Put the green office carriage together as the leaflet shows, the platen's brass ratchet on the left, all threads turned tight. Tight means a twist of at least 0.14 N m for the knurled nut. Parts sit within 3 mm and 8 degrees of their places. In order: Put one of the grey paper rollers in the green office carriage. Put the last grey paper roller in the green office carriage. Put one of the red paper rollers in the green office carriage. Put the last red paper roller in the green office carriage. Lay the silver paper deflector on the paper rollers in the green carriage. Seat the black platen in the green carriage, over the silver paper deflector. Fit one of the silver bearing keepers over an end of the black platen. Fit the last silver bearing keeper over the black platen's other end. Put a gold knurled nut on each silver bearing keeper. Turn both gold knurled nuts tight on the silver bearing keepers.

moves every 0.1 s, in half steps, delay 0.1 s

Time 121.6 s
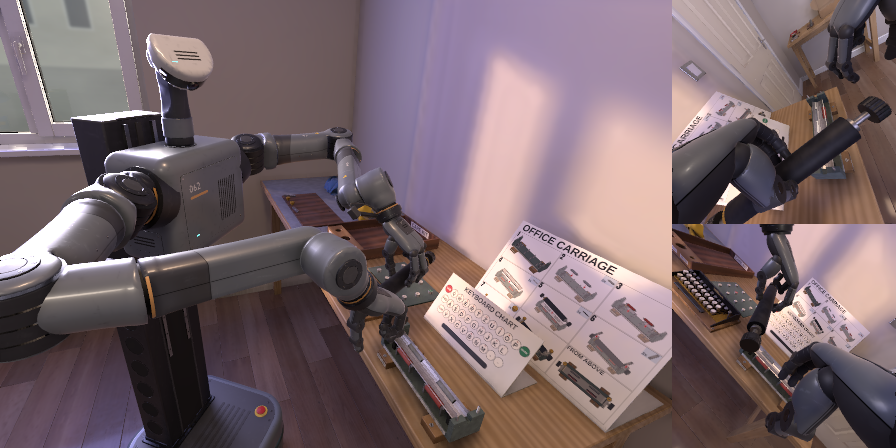C524 R516607369500600500582500558047t517515623i526579624m506579624r487540566e409554322 L542612418499600501416499554030t516475623i526428625m506428625r486457556e506557518

R394458454501482503500 L521526417499436497500
R402462458501484503500 L520528414501436498500e509520361
R427472468502488501500e431440526 L522528415502436496500e494516352
R453480479502492501500 L522526419502436496500e476520352
R477490488 L520528425499440497500e460524355
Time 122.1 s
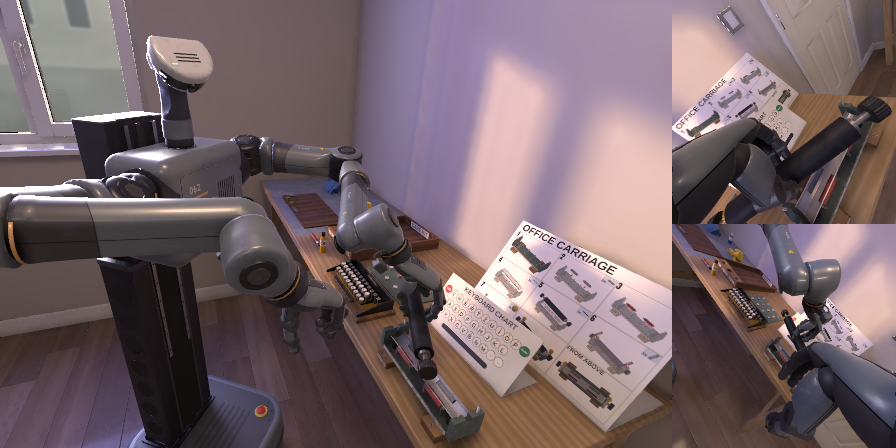C524 R491598358501600500573499568047t517515623i526579624m506579624r487540566e387537327 L549620395499600501400499496030t516475623i526428625m506428625r486457556e506563480

R492498498501498503500 L515532434499448497500e445518368
L511530456501466498500e450506403
L505526480501484498500e469506446
L502516496499494497500e487506480
R498498504
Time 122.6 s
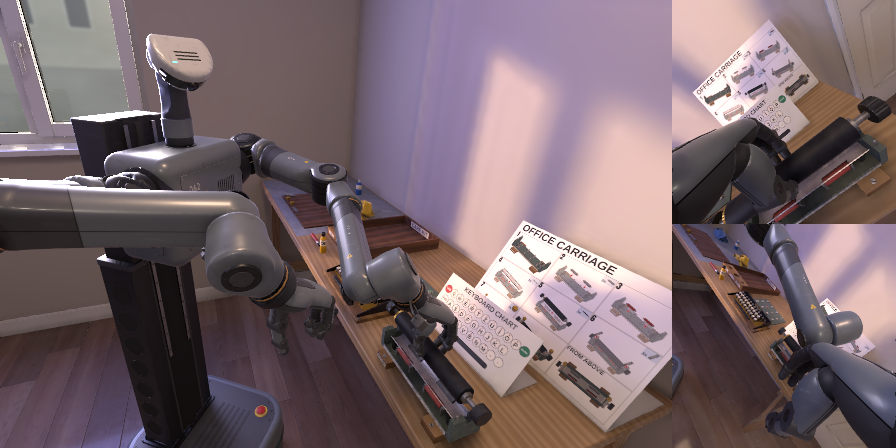C524 R489597357500600501572500569047t517515623i526579624m506579624r487540566e387536327 L552630383499600502407500464030t517475623i526428625m506428625r486457556e496567458

hold
hold
hold
hold
hold
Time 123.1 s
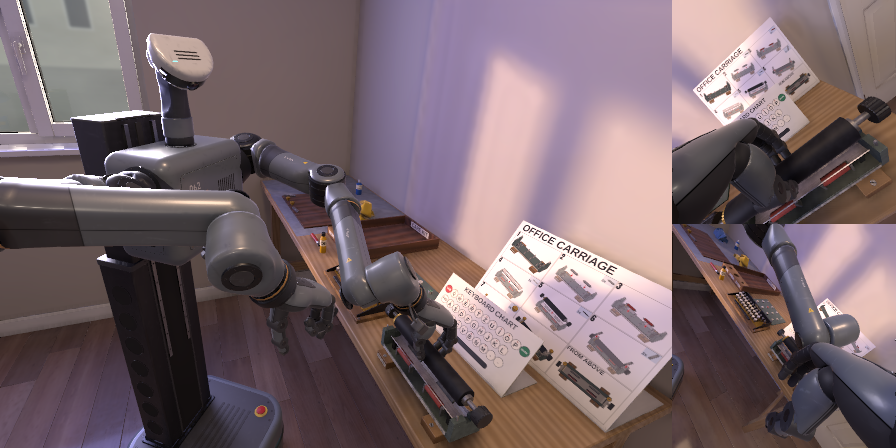C524 R489597357500600501572500569047t517515623i526579624m506579624r487540566e387536327 L552630383500600501407500463030t517475623i526428625m506428625r486457556e496567458

L498494504
hold
hold
hold
hold
L497502501502500501500
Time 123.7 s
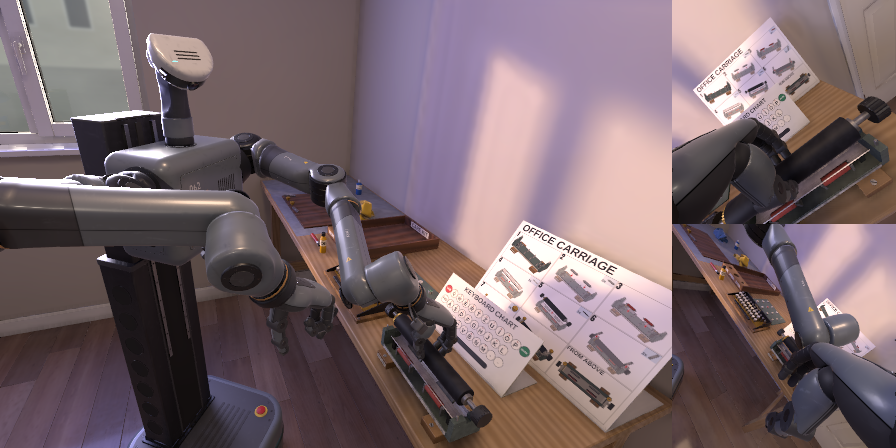C524 R489597357500600501572500569047t517515623i526579624m506579624r487540566e387536327 L552630383500600501407500464030t517475623i526428625m506428625r486457556e497567459

L497506501
L497508501
L499506502
L499506502
L499506502502500501500
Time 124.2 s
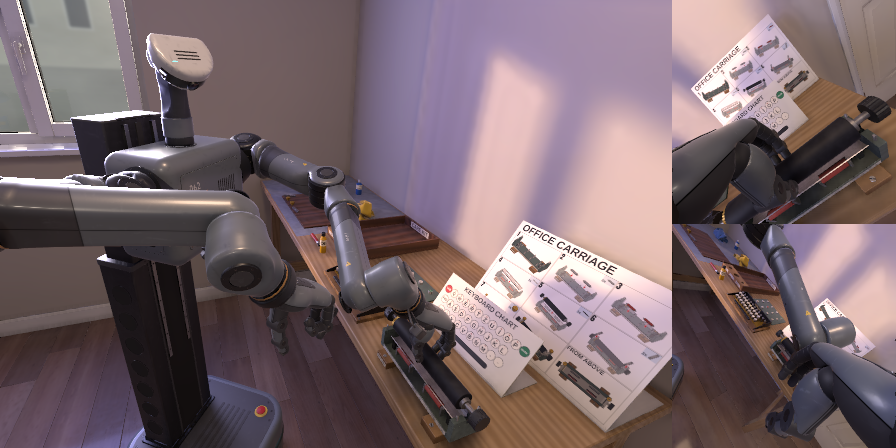C524 R489597357500600501572500569047t517515623i526579624m506579624r487540566e387536327 L552633383499600502407500464030t517475623i526428625m506428625r486457556e496569458

L499508502
L499508502
L497506501
L500506500
L500506500
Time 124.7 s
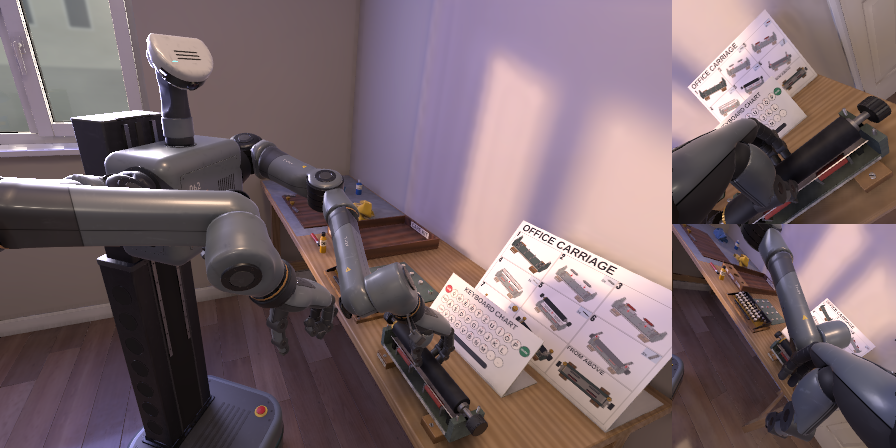C524 R489597357500600501572500569047t517515623i526579624m506579624r487540566e387536327 L552636383499600503407500464030t517475623i526428625m506428625r486457556e495570457

L499506502
L497508501
L499508502
L500504500
L498500499
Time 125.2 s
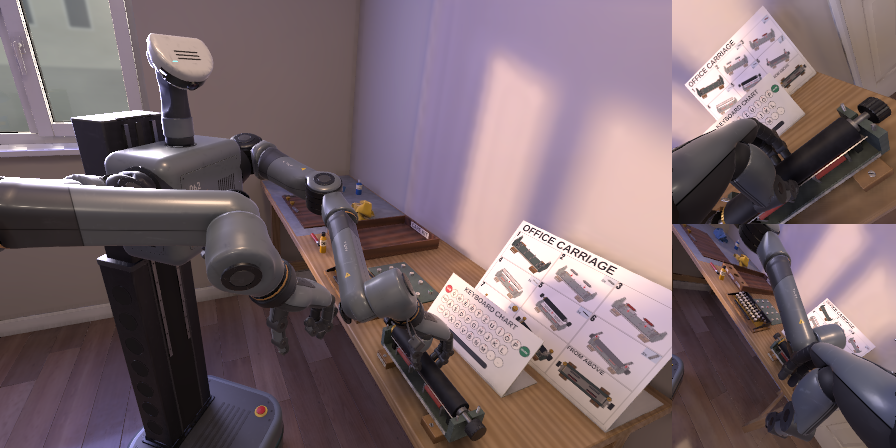C524 R489597358500600501572500569047t517515623i526579624m506579624r487540566e387536327 L552639384499600503407500464030t517474623i526428625m506428625r486457556e494572457

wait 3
L499498502t502483495i499510497m500509497
L499496502t501495499i500503499m500503499
Lt500501500i500499500m500499500
L502496501t500501500i500499500m500498500
Lt500501500i500498500m500498500
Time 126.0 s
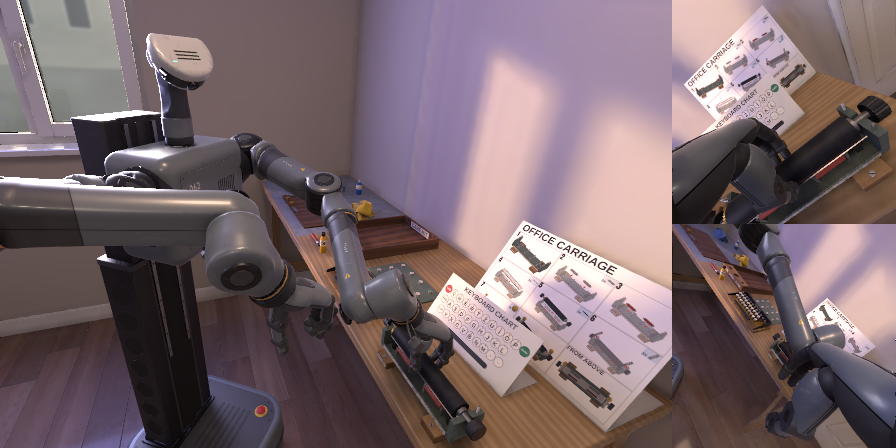C524 R489597358500600501572500569047t517515623i526579624m506579624r487540566e387536327 L552639384499600503407500464033t516477623i526427624m506426625r486457556e494572456

Lt500502500i500497500m500497500
Lt500508500i501494500m500494500r500501502
L500496500i500496500m500496500r500502506
L499480502i500498500m500498500r500503506
L496458503r500502507
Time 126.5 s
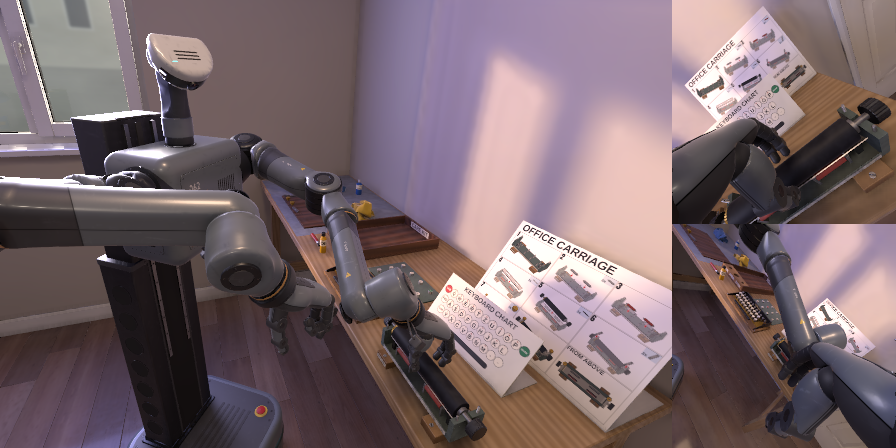C524 R489597357500600501572500569047t517515623i526579624m506579624r487540566e387536327 L552637384499600503407500464046t516484623i526422624m506421625r487459561e495571457

L490430511498508499500t500501501m500501500r500501505e534454539
L479408519498520499500r500500504e547444568
L465408538499534502500e550464601
L452412552499546502500
L446416558499550502500
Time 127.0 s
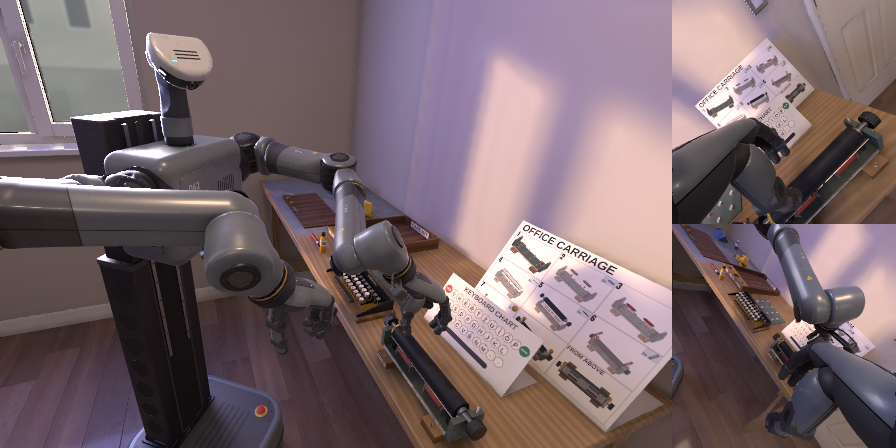C524 R489597357500600501572500569047t517515623i526579624m506579624r487540566e387536327 L546617389500600501402500482046t516485624i526422624m506422625r487460566e504562471

L445420557499552502500
L455438545499542502500
L469458531499530502500
L484480514499516502500
L496494504
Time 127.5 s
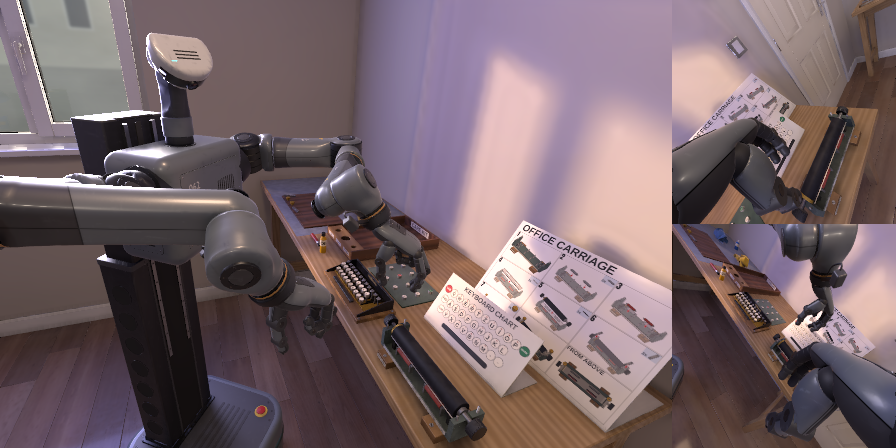C524 R489597358500600501572500569047t517515623i526579624m506579624r487540566e387536327 L535599402501600499402501520046t516485624i526422624m506422625r487460566e509554499

L500500500502500501500
hold
hold
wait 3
L502502501
hold
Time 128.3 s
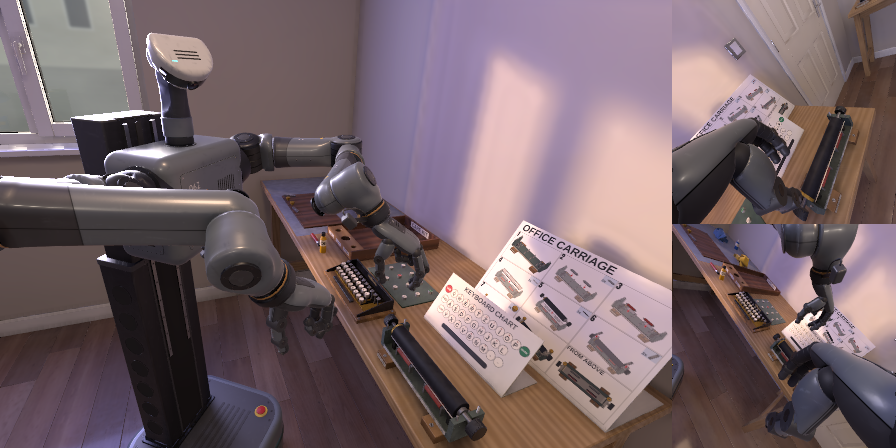C524 R489597358500600501572500569047t517515623i526579624m506579624r487540566e387536327 L535599402500600500402500520046t516485624i526422624m506422625r487460566e509554499

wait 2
Li500499501
Lt500505501i500494502m500508496
Lt500515501i501484502m500525482
Lt501523499i502479499m500530467
Lt501523497i502480497m500525457
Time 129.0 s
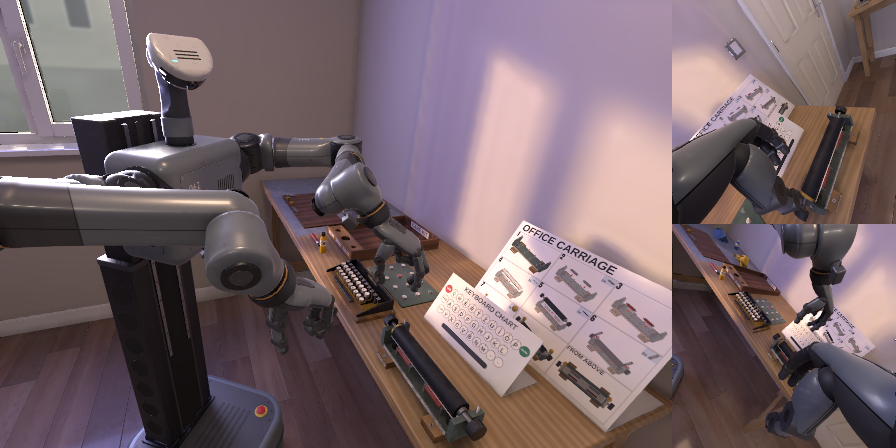C524 R489597358500600501572500569047t517515623i526579624m506579624r487540566e387536327 L535600402500600500402500520052t516493625i527411627m506438615r487460566e509554499

Lm500512471
Lm500504483
Lm500500493
Lm500500496
hold
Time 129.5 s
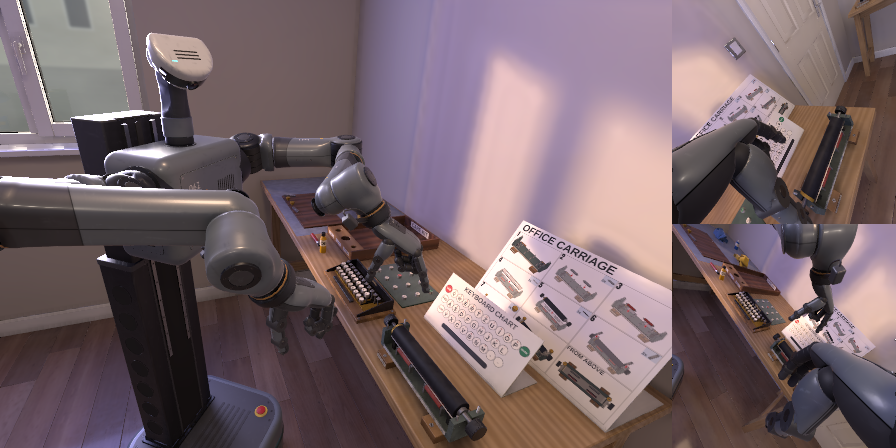C524 R489597358500600501572500569047t517515623i526579624m506579624r487540566e387536327 L535600402500600500402500520070t517512622i529395624m506456576r487460566e509554499

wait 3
Rt499498501i500502501m500499500
Rt500492501i501509502m500488495
Rt500483501i502518501m500474480
Rt500477499i502521499m500469462
Rt500479497i502518497m500477459
Ri501510498m500489471
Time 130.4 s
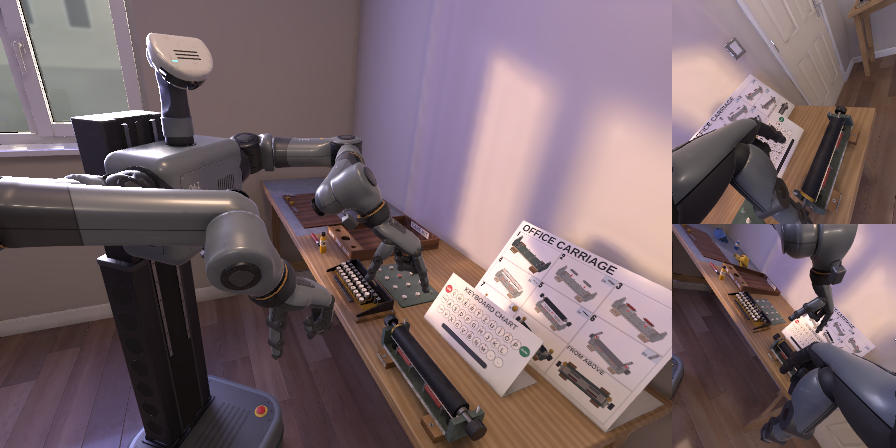C524 R489597358500600501572500569059t517500625i528595626m506554605r487540566e387536327 L535600402500600500402500520070t517513622i529395624m506456575r487460566e509554499

hold
Rm500499495
hold
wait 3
R500498500t500507502i500499501 L500498500t500493501i500504501
Rt500514502i499493501 Lt500487502i499512502
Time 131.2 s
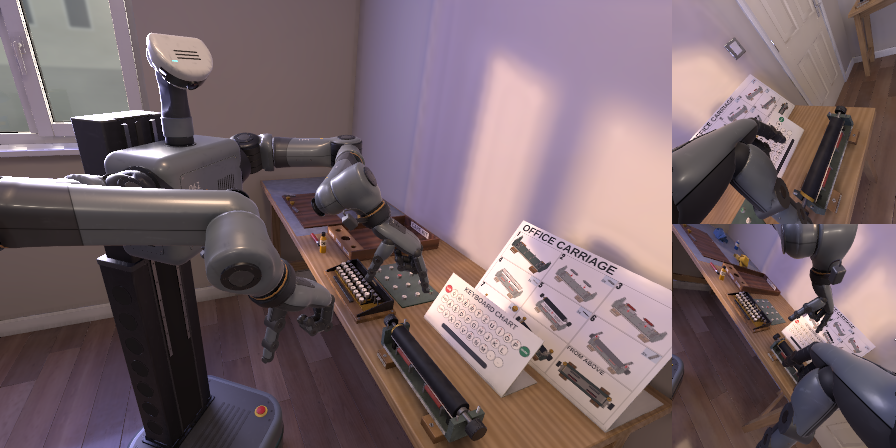C524 R489597358500600501572500569071t517487622i529605624m506544575r487540566e387536327 L535600402500600500402500520070t517513622i529395624m506456575r487460566e509554499

Rt500517499i499489501 Lt500484499i499516499
Rt500514495i499489500 Lt500485494i499513497
Rt500511490i499492499 Lt500487488i499511491
Rt500512486i499492494 Lt500488486i499511486
Rt500511489i499489487 Lt500490490i499511488
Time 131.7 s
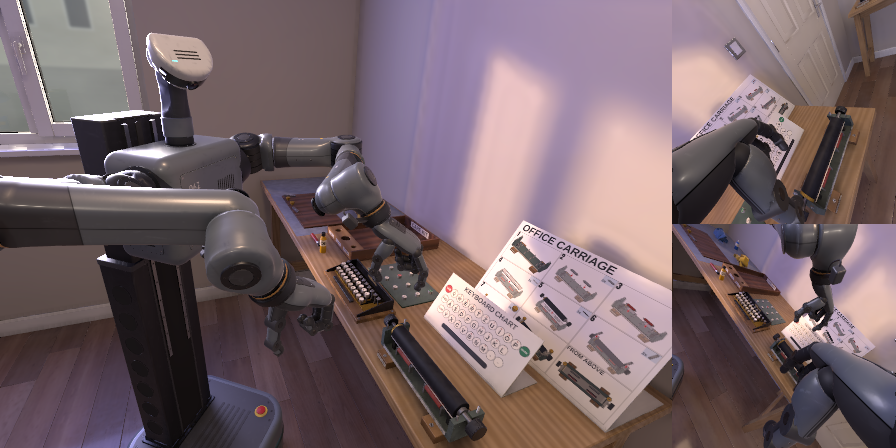C524 R489597357500600501572500569042t517508617i528591625m506544575r487540566e387536327 L535599402500600500402500520037t517490615i527416619m506456575r487460566e509554499

Rt500511493i499488485 Lt500490494i499510492
Rt500510498i499490489 Lt500490498i499510497
R502500501t500511499i499490495 Li499510499
Rt500504500i499490499 Lt500497500i500505500
R500500500i499494500 Li500504500
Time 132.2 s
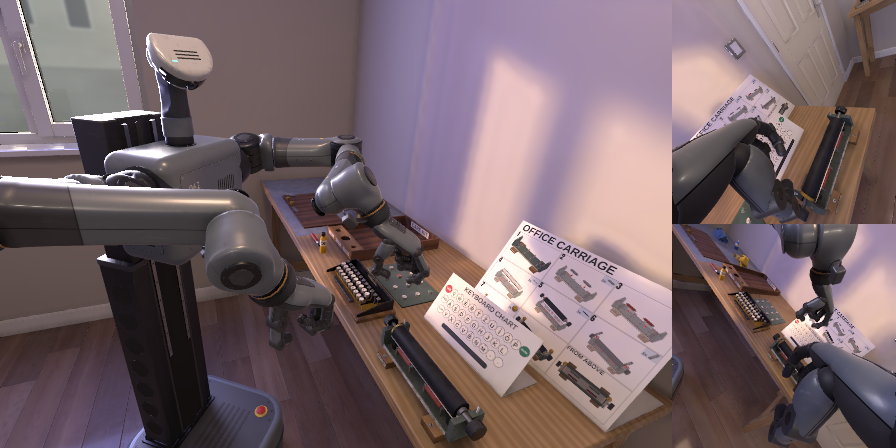C524 R490597358500600501572500569017t517525608i526573609m506544575r487540566e387536327 L535599402500600500402500520015t517476608i526432609m506456575r487460566e509554499

Rt500498500i499495500
Ri499496500 Lt500499500i500502500
Rt501501500 Lt500496500
Rt500503500 Lt500499499i500502499
Rt501502499i500498499m500500499 Lt500493498i499507497m500500498r500500498
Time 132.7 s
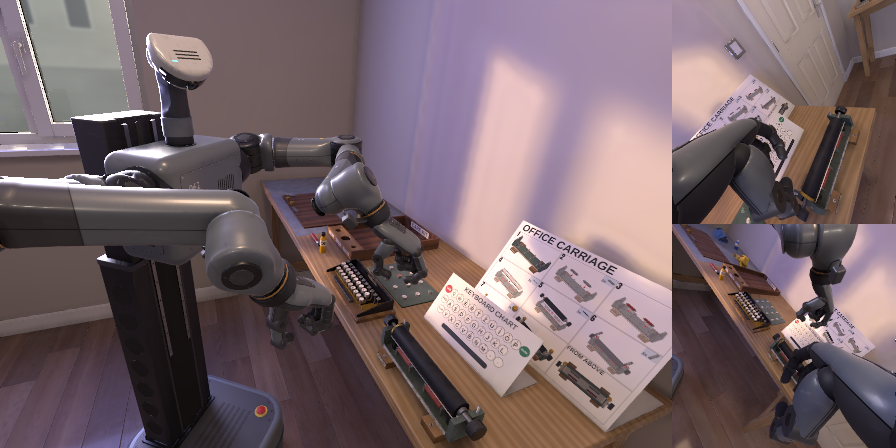C524 R489597358500600501572500569013t517525608i526565609m506544575r487540566e387536327 L535599402500600500402500520012t517474608i526435609m506456575r487460566e509554499

Rt500501500i500500499 Lt500499500i500501500m500499500r500500501 B498500503
Ri500499499 Lt501494498i500505498m500500498r500500499 B493500511
Rt500501500i500499500m500500498r500500498 Lt500501501i500496502m500500501r500500501 B485500521
Ri500501501m500500501r500500501 L497496505 B477499529
R496496507m500500501r500500501 B469499536
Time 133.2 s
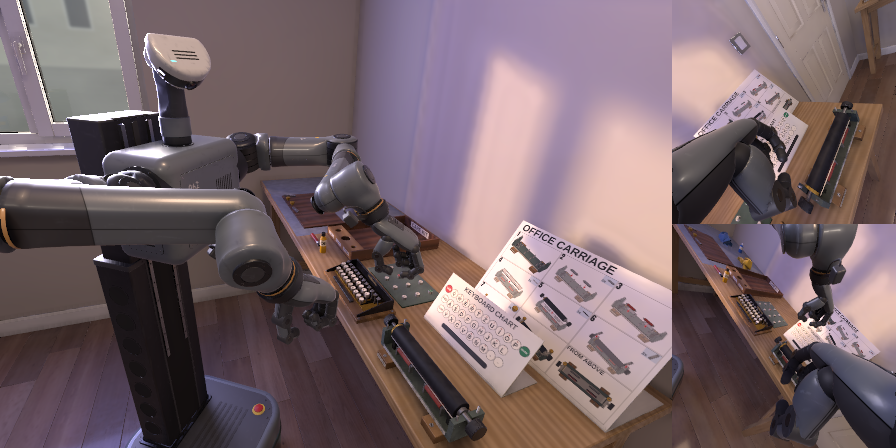C524 R491598364499600501568500574010t518527608i525563608m506544574r487540566e391536328 L534600411500600500401500514006t518470607i525438608m506456574r487460566e499554509

Ri500501500r500500501 B463499541
L496498500 B458499549
B454499558
R500500500 B450498565
L498498504 B447498570
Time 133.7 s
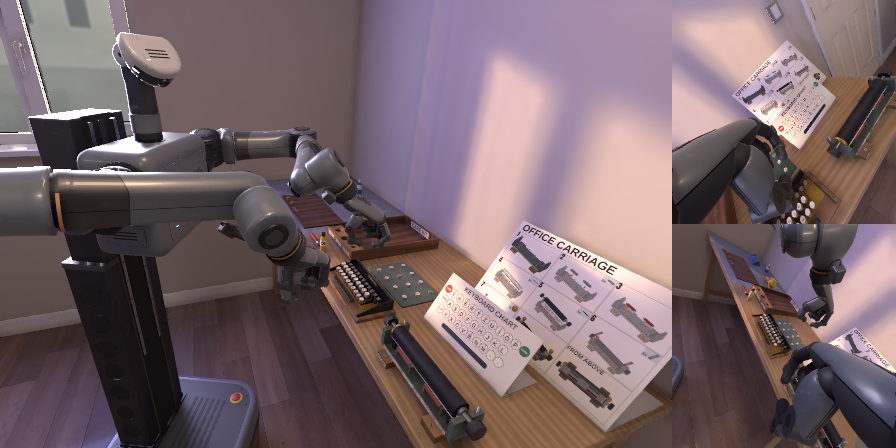C524 R485597390499600500550500586010t518528607i526564609m506544575r487540567e395536334 L517599445500600500400500493009t517472607i526436609m506456575r487460566e459554534

B446498573
R498498499 B446498574
B448497575
B450498571
B454498565
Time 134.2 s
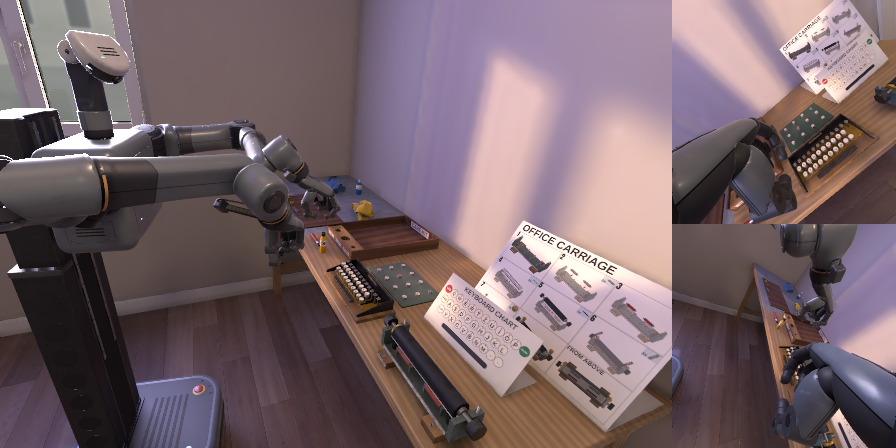C524 R469597422499600500524500597010t518528607i526564609m506544575r487540567e400536342 L484599484501600500407500464009t517472607i526436609m506456575r487460566e404554553

B458498559
B464499553
B470499543
R501502498 L504502497 B478500532
B485500522
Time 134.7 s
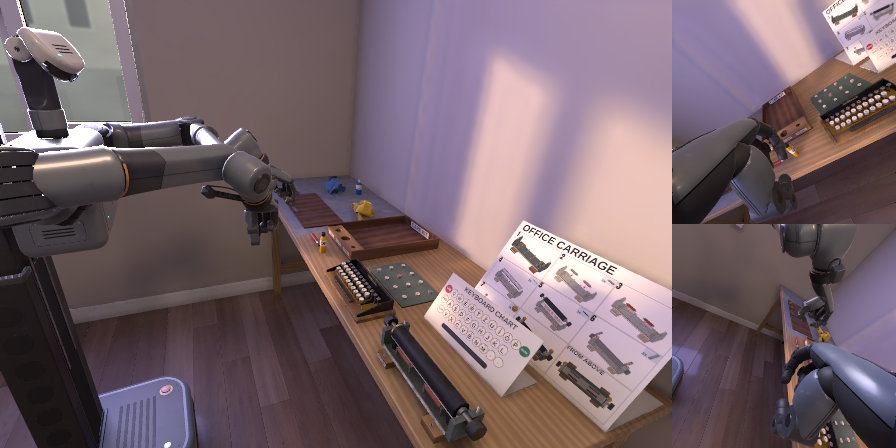C524 R453597441500600500504500600010t518528607i526564609m506544575r487540567e401536348 L455599504501600500415501447009t517472607i526436609m506456575r487460566e367554556

B493500511
R505502498 L505502498 B502500509
B512500516
B522501529
L503504508 B532501543
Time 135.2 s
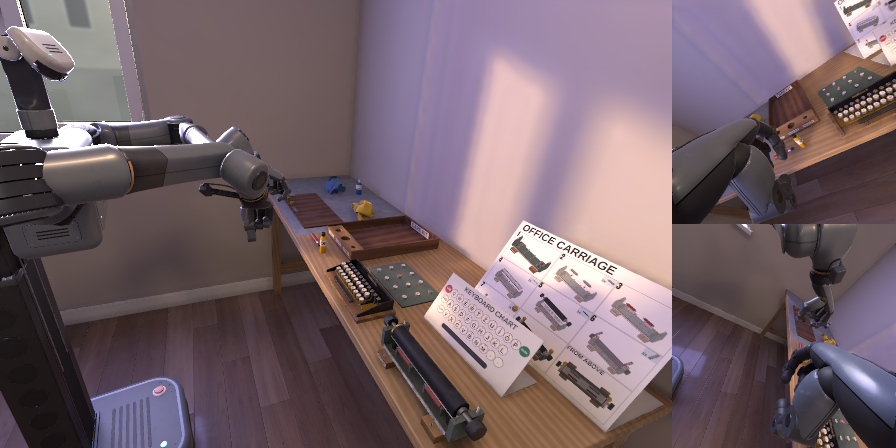C524 R454597446500600501500499600010t518528607i526564609m506544575r487540567e408536353 L453599509501600500418501443009t517472607i526436609m506456575r487460566e365554559

R502502510 B541502553
L502504510 B548503561
B555504568
R501500503 B560505572
B563505574
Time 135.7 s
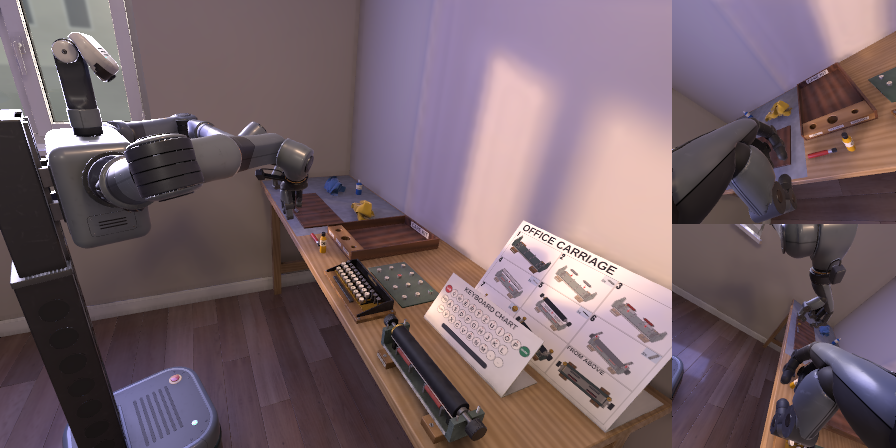C524 R470597484499600500480500598010t518528607i526564609m506544575r487540567e441536382 L457599546500600500430501428009t517472607i526436609m506456575r487460566e361554577

B565505576
B565505576
B563505574
B560505568
B555504561
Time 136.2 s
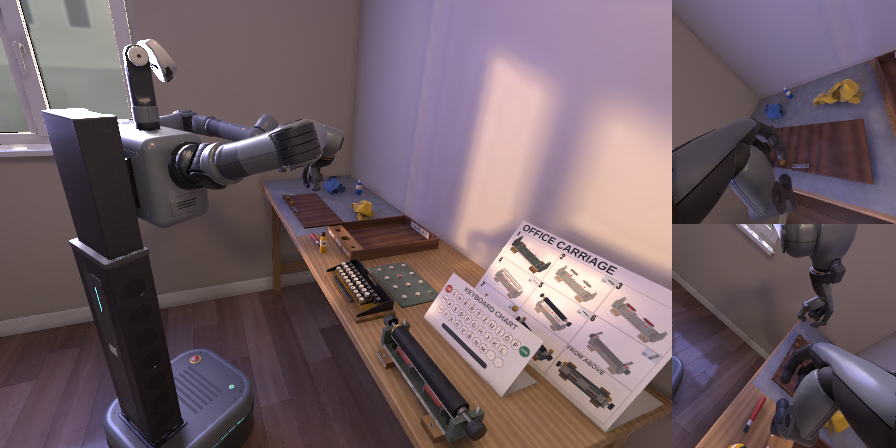C524 R481598554499600500450500587010t518528607i526564609m506544575r487540567e488536453 L449600609500600500457500410009t517472607i526436609m506456575r487460566e347554609

B548503553
B541503545
B532502536
B523502524
R499496493 L501496494 B512501512
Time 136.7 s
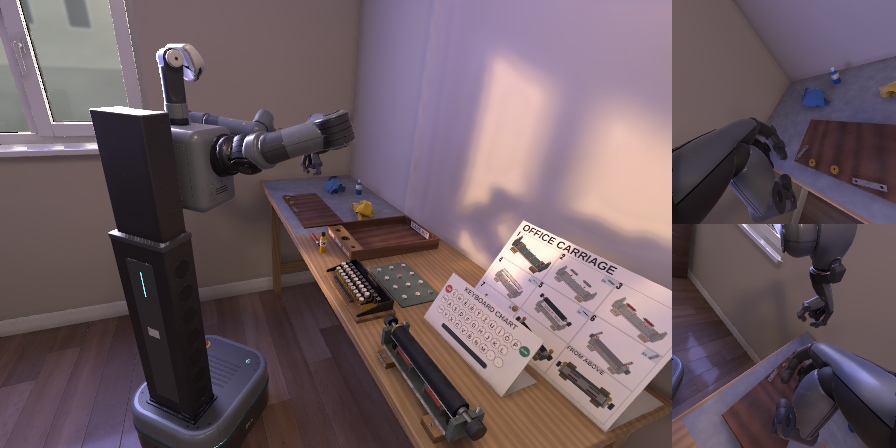C524 R477598595499600499435500576010t518528607i526564609m506544575r487540567e502537492 L435600643500600500474500403009t517472607i526436609m506456575r487460566e336554623

hold
hold
R501498494 L501496494
hold
hold
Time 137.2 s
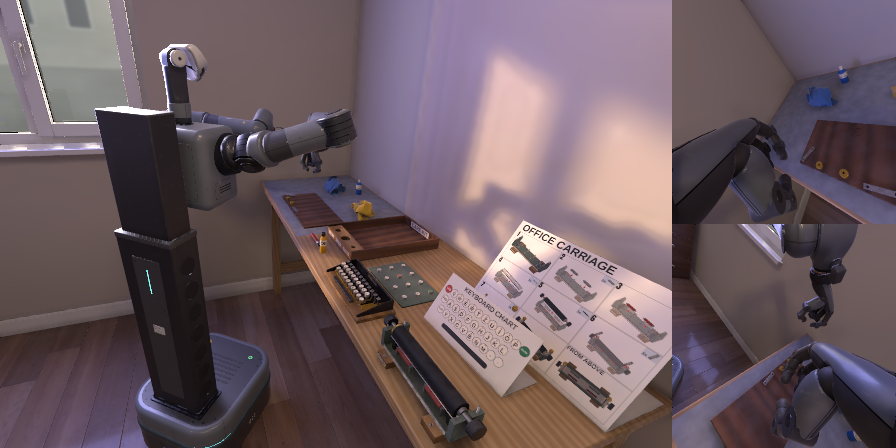C524 R477597596499600500435500576010t518528607i526564609m506544575r487540567e502536493 L435599644500600501475501403009t517472607i526436609m506456575r487460566e337554623

hold
hold
hold
hold
hold
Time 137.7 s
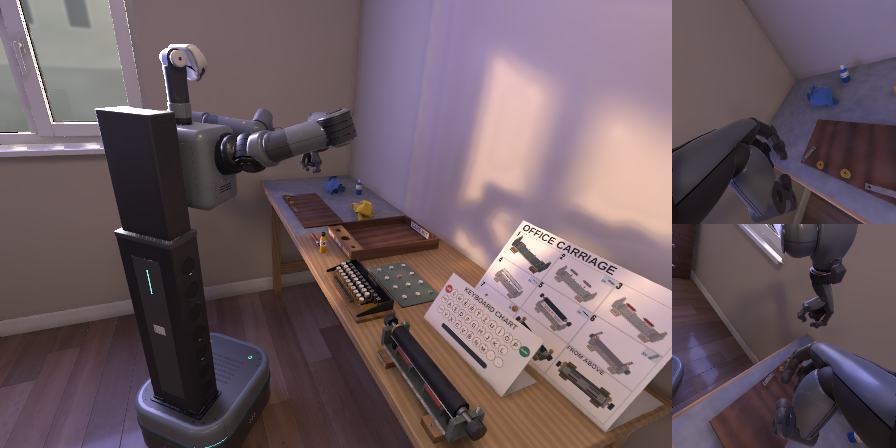C524 R477597597499600500434500575010t518528607i526564609m506544575r487540567e502536493 L435599644500600500475500403009t517472607i526436609m506456575r487460566e336554623

L501512516500494500500
L503526530500488500500
L505544549500480500500
L505560570500472500500
L505572583500468500500
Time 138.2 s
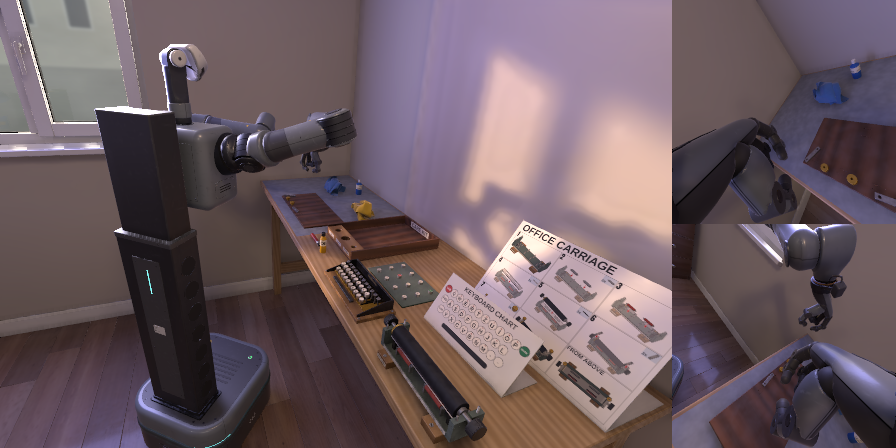C524 R476597597500600500434500575010t518528607i526564609m506544575r487540567e502536494 L435606653500600500487500401009t517472607i526436609m506456575r487460566e341559623

L505578588501464498500e554534491
L506582586501464498500e559532485
L505588579503468499500
L504592555503478499500
L502592532503488499500
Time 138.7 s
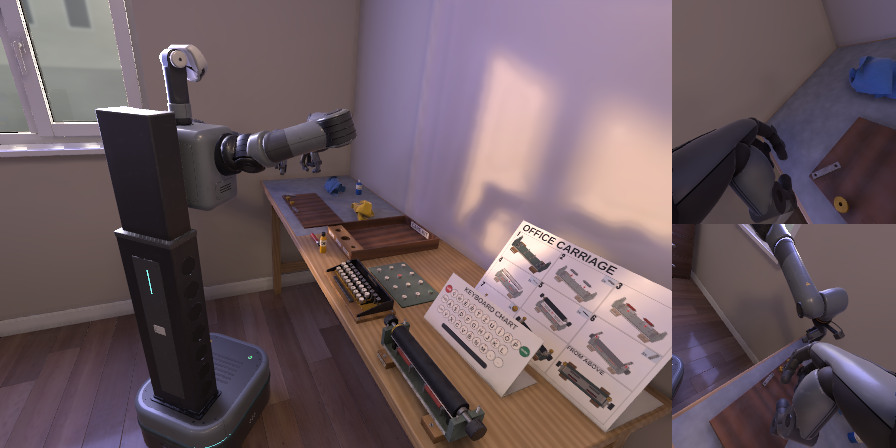C524 R477597597500600500434500575010t518528607i526564609m506544575r487540567e502537493 L437630675500600499518499402009t517472607i526435609m506456575r487460566e358570618

L500574513503494499500
L500548504
L500524500
hold
hold
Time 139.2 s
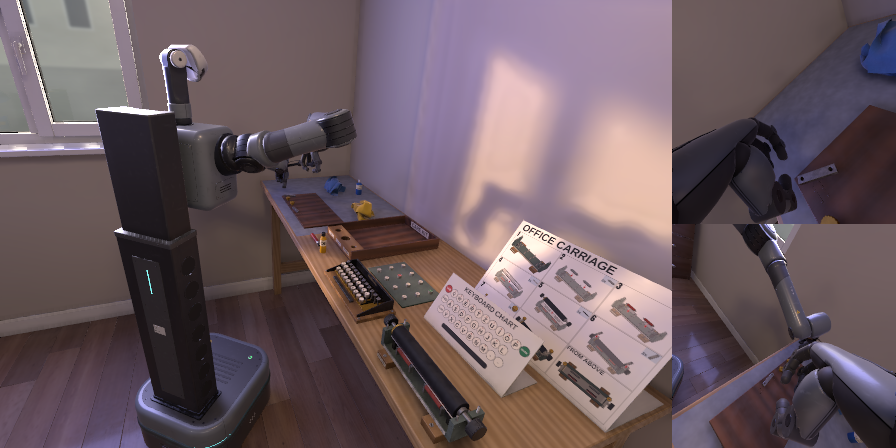C524 R477597597500600500434500575010t518528607i526564609m506544575r487540567e502537493 L438644678500600500522500402009t517472607i526435609m506456575r487460566e362576615

hold
hold
L500502500
L501506498
L502510496499500502500
L502510496
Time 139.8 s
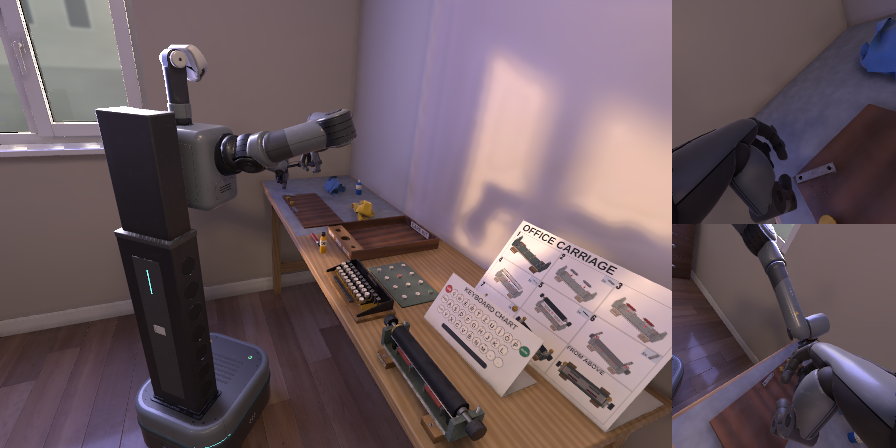C524 R477597597499600500434500575010t518528607i526564609m506544575r487540567e502537493 L438645678500600500522500402009t517472607i526435609m506456575r487460566e362577615

L504510497
L502510496498500499500
L501510498
L500510500
L501512498
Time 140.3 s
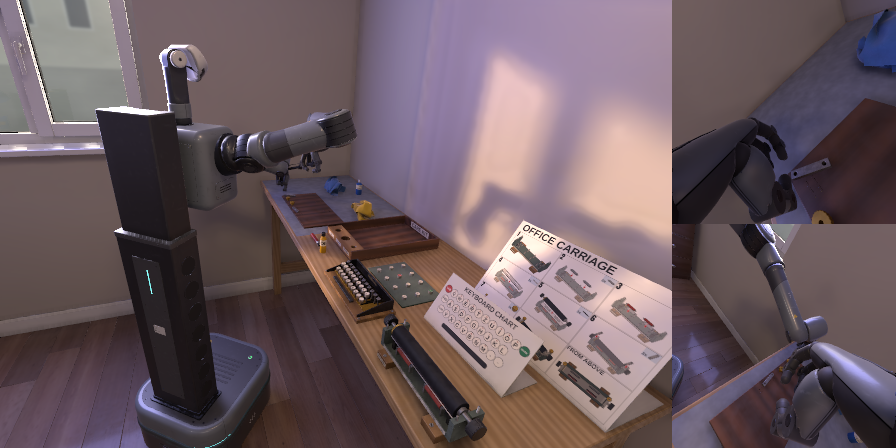C524 R477597597499600500434500575010t518528607i526564609m506544575r487540567e502537493 L438648677500600499522499403009t517472607i526435609m506456575r487460566e364579614

L501512498
L500510500
L500510500
L500512500
L498512499e506500496
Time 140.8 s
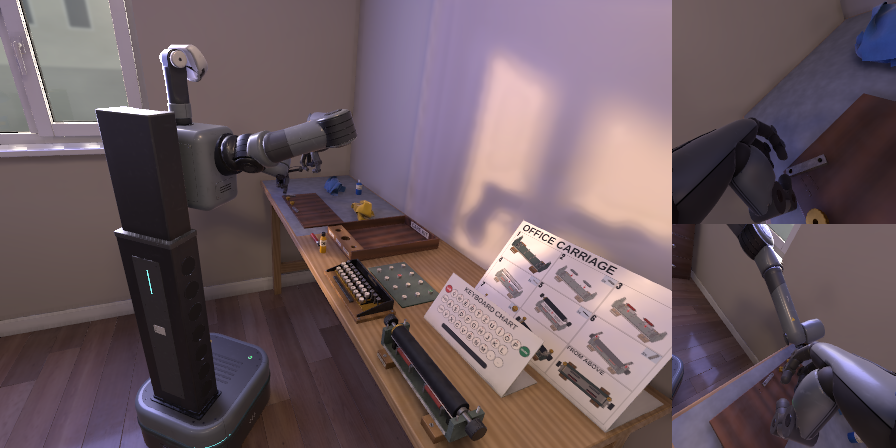C524 R477597597499600500434500575010t518528607i526564609m506544575r487540567e502537493 L439652677500600499522499402009t517472607i526435609m506456575r487460566e365580613

L497510501e505500498
L500510500e505502498
L501512498
L500510500
L500510500
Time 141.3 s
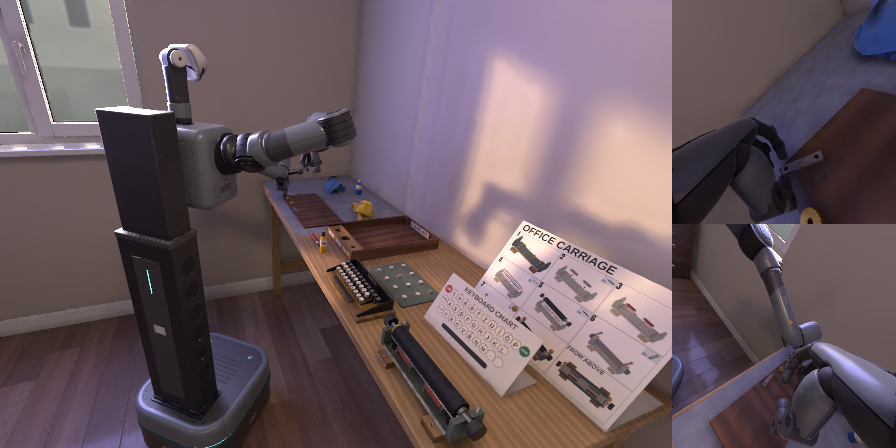C524 R477597597499600500434500575010t518528607i526564609m506544575r487540567e502536494 L438655677500600499522499402009t517472607i526435609m506456575r487460566e366581612

L500510500
L500510500
L500512500
L500510500
L500500500 B500500500
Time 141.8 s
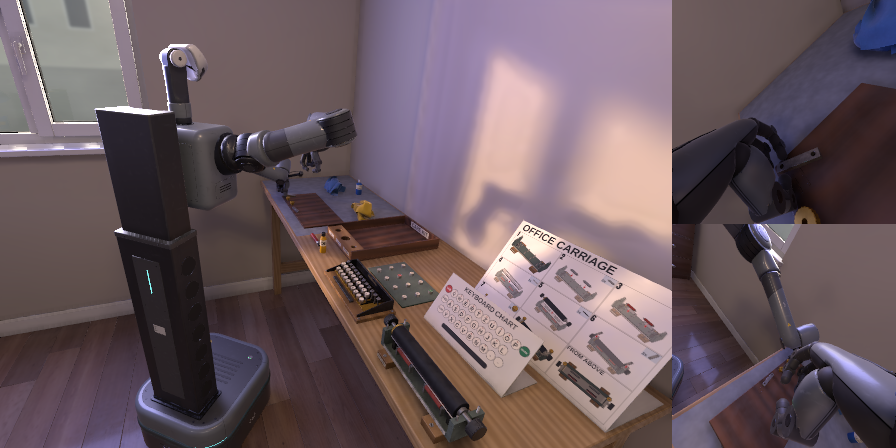C524 R477597597499600500434500575010t518528607i526564609m506544575r487540567e502536494 L438657677500600499522499403009t517472607i526436609m506456575r487460566e367582611

hold
L500500500
hold
hold
hold
Lt500497500i500503500
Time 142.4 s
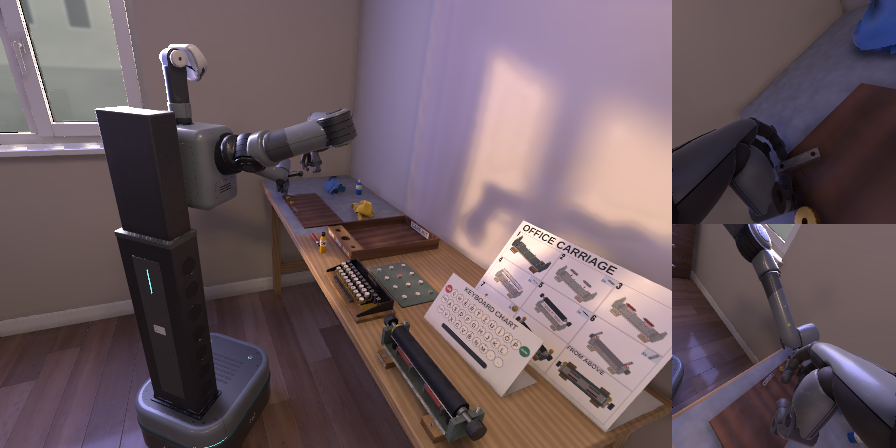C524 R477597597499600500434500575010t518528607i526564609m506544575r487540567e502536494 L438657677500600499522499403009t517472607i526436609m506456575r487460566e367582611

Lt500495500i500505500
L500502500
Li500505500
L498502499i500505500
Lt500499500
Lt500502500i500501500
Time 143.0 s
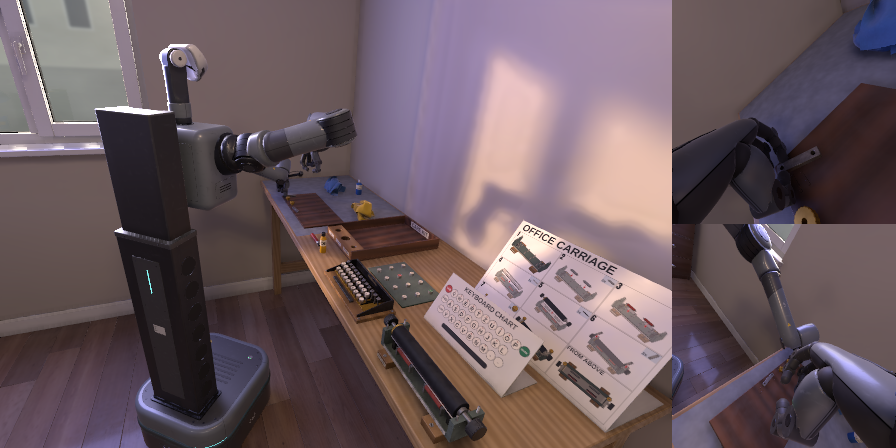C524 R477597597499600500434500575010t518528607i526564609m506544575r487540567e502536494 L438657677500600499522499402001t517467607i525442609m506456575r487460566e367582611

L500504500499500502500t501497498i500504497m500500499r500500499
Lt501492496i499508495m500500497r500500497
L501502498t501488495i499510494
Lm500500497r500500497
Lt501489495i499511494m500500497r500500497
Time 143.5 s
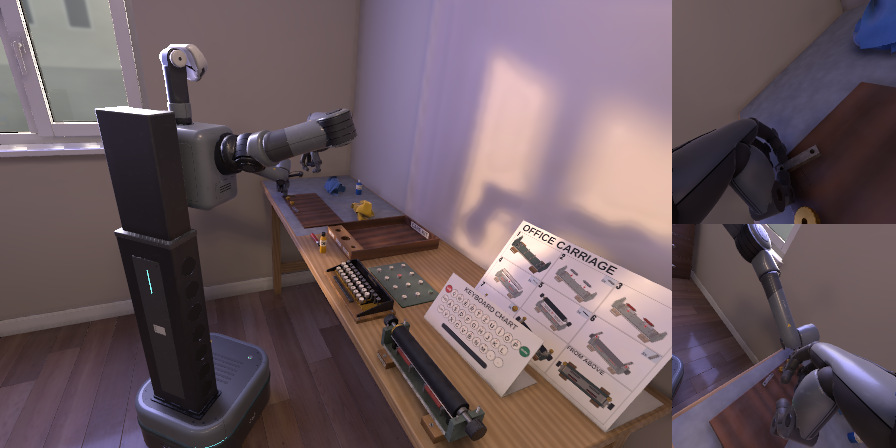C524 R477597597499600500434500575010t518528607i526564609m506544575r487540567e502536494 L438657677499600499522499403000t517466606i525443608m506456572r487460564e367582610

Lm500500497
Li499512494m500500497r500500497
Lm500500497r500500497
L498498499
Rt500502499i500498499m500500498r500500499 L498484499t502489495m500500497r500499497
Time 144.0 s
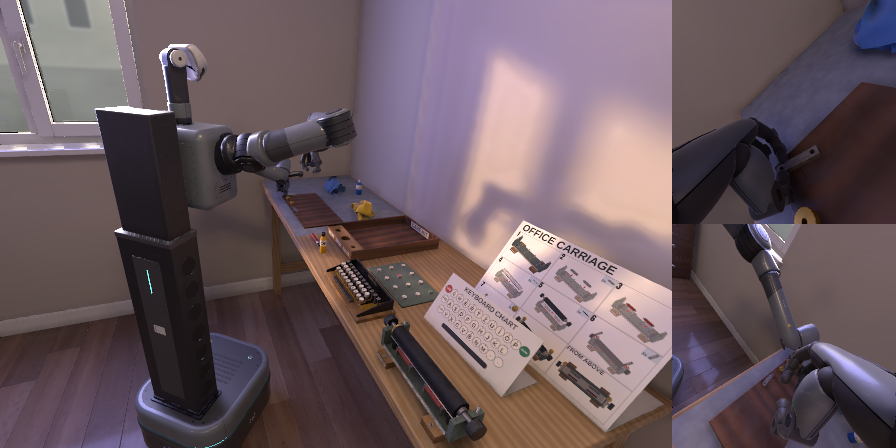C524 R477597597499600500434500575010t518528607i526564609m506544575r487540567e502536494 L438657677499600499522499403000t517466607i525443609m506456568r487460559e367582611

R499502502500498500500t499500500i500500501m500500499r500501500 L500464500
R492508512500490500500t500501500i500500501m500500501r500500501 L500432500
R483518525500480500500i500500501m500500501r500500501 L498408499m500499498r500499499
R473534545500464500500 L496396494500504500500e465446530
R463550564500450500500 L493390483500510500500e451438531
